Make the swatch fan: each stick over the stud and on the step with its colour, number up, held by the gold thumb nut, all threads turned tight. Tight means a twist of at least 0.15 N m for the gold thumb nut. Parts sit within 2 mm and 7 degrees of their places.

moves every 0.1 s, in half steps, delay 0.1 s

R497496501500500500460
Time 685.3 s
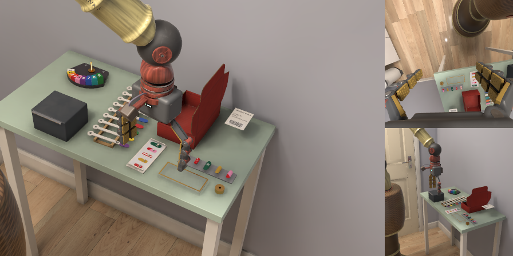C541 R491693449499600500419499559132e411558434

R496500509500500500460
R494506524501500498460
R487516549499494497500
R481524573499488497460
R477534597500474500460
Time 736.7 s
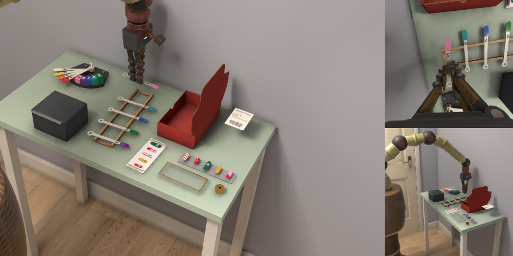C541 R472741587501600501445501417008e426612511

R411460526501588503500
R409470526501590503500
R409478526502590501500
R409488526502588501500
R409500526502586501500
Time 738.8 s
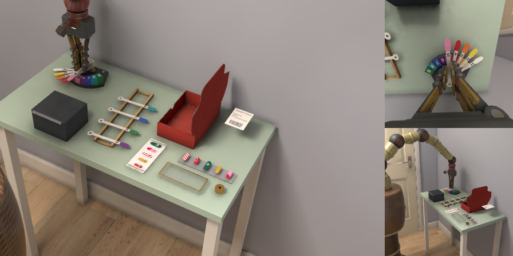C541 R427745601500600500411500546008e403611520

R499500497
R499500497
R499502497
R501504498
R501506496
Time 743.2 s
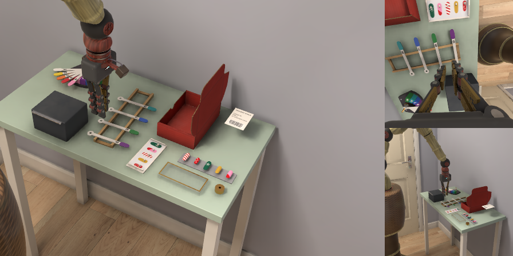C541 R452738535499600501451501413015e416583484

R507544471498490499500
R503532488
hold
R499504497
hold
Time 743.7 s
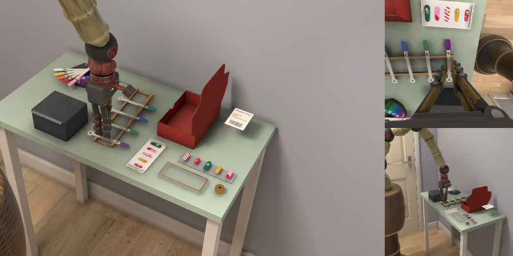C541 R454748528499600500462500408015e421588485

hold
R501510498
R500524500
R500528500
R502520501
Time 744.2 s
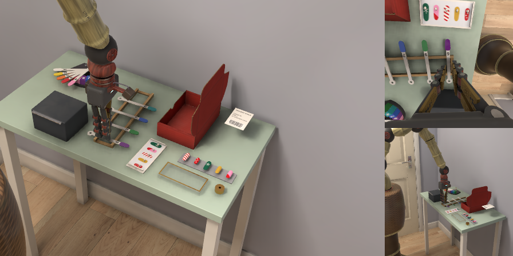C541 R454751528500600500461500408015e422590486

R499510497
hold
hold
R501496498500500500484
hold
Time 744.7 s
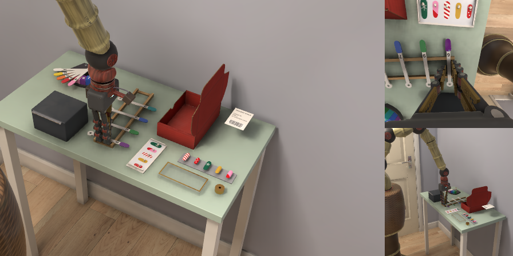C541 R454754528500600500461500408015e423592487

hold
hold
hold
hold
hold
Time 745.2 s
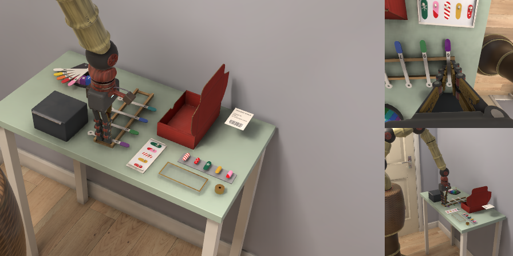C541 R454754528500600500461500408009e423592488

hold
hold
hold
R499482497
R500464500
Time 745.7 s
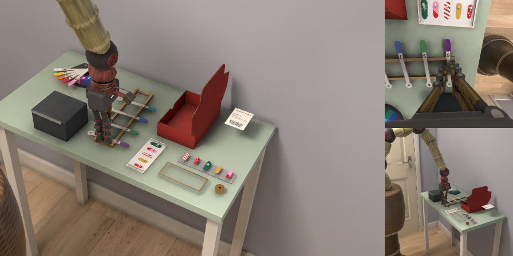C541 R454754528500600500461500408008e423592488

R502440511500506500500
R504426527500514500500
R511418557500534500500
R509424582500556500500
R494444604499572502500
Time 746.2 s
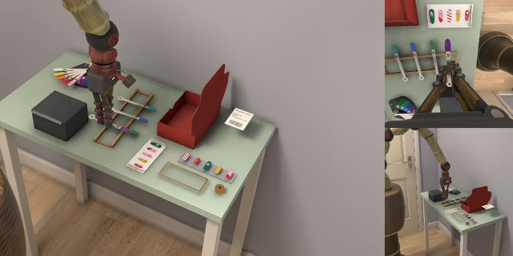C541 R455740534500600501451501413008e418585484

R475466615502578501500
R458484616502580501500
R447492614503580499500
R442500610502582501500
R443502609502580501500
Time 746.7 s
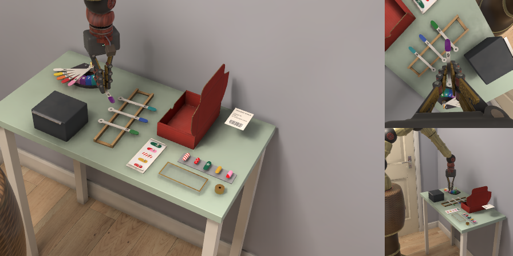C541 R449732563500600499408500462008e412588496

R444506607503574502500
R446508605504564501500
R450514594503544499500
R457520580503524499500
R470530557
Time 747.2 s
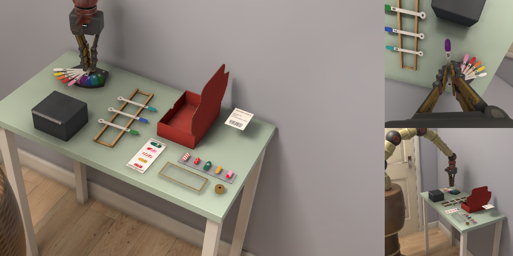C541 R435734590501600499402501519008e406600511

R479534539
R491532518502500501500
R497524505
hold
R499500497
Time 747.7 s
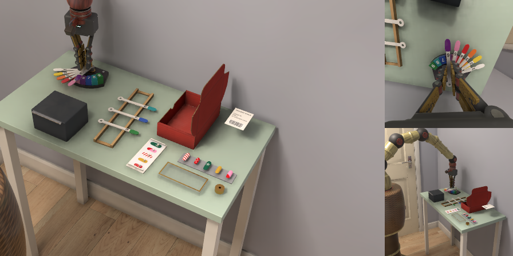C541 R430743600500600499403500523008e404610519

R499496497
hold
hold
R501498498
R499500497
R499502497
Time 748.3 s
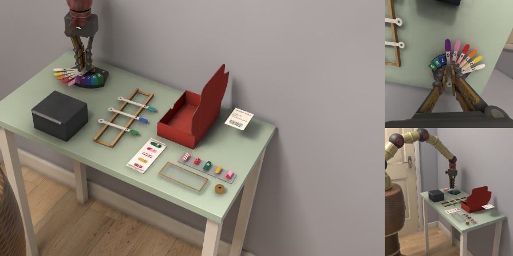C541 R430743600500600500403500523008e404610519

R501502496
R501502496
hold
R499500497
R501502498
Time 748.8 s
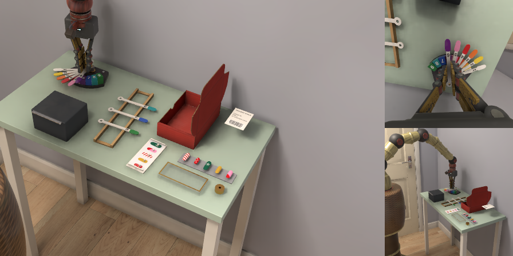C541 R430745600500600500403500523008e404611519

R499504497
R499506497
R499504497
R499504497
R499504497
